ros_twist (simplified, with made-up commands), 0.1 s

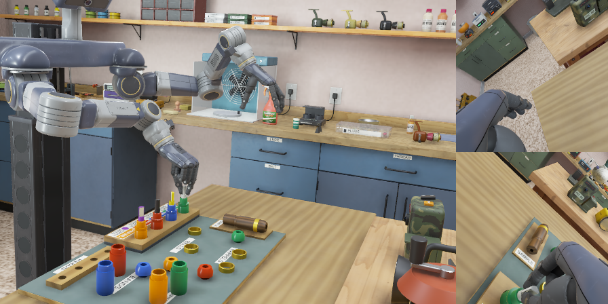R 474 -16 98, 4 -1 -100, 98 18 4, 0, tips 14 38 123, 17 54 126, 6 45 63, -10 43 56, -22 42 51. L 557 275 316, 0 0 -100, -99 -17 0, 96, tips 15 12 123, 21 -106 124, 4 -106 125, -13 -107 122, -28 -104 102. Base. Camera 1200 -1143 511, -46 86 -22, 88 48 6

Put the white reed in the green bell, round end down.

right_twist: {linear: {x: -0.005, y: -0.008, z: 0.003}, angular: {x: -0.03, y: 0.08, z: -0.01}}
right_gripper: {position: 0.000}
right_thumb: {thumb_x: 0.000, thumb_y: 0.000, thumb_z: 0.000}
right_index: {index_x: 0.000, index_y: 0.000, index_z: 0.000}
right_middle: {middle_x: 0.000, middle_y: 0.000, middle_z: 0.000}
right_ring: {ring_x: 0.000, ring_y: 0.000, ring_z: 0.000}
right_little: {little_x: 0.000, little_y: 0.000, little_z: 0.000}
left_twist: {linear: {x: 0.000, y: 0.000, z: 0.000}, angular: {x: 0.00, y: 0.00, z: 0.00}}
left_gripper: {position: 0.096}
left_thumb: {thumb_x: 0.000, thumb_y: 0.000, thumb_z: 0.000}
left_index: {index_x: 0.000, index_y: 0.000, index_z: 0.000}
left_middle: {middle_x: 0.000, middle_y: 0.000, middle_z: 0.000}
left_ring: {ring_x: 0.000, ring_y: 0.000, ring_z: 0.000}
left_little: {little_x: 0.000, little_y: 0.000, little_z: 0.000}
cmd_vel: {linear: {x: 0.000, y: 0.000}, angular: {z: 0.00}}
